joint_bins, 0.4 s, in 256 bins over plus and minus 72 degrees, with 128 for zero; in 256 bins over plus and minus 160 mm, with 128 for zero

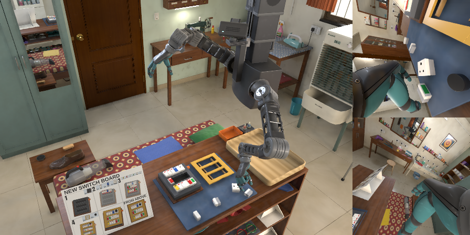R joints 123 8 -90 68 -93 88 -120, 586 39 652, 0 0 -100, 100 0 0, 96, tips 15 -12 123, 21 106 124, 4 106 125, -13 107 122. L joints 44 70 -123 128 -2 -106 106, 164 435 65, -29 62 -73, -90 -44 -1, 39, tips 15 -9 124, 15 -84 125, 6 -44 74, -10 -40 66. Torso joints 505. Base. Camera 845 1454 1380, -19 -79 -58, -97 24 0

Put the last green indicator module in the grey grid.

128 128 128 128 128 128 128 255 128 128 128 128 128 128 128 128 128 128 128 128 127 125 131 125 136 125 130 105 128 128 128 128 128 128 128 128 128 128 128 128 128 128 128 128
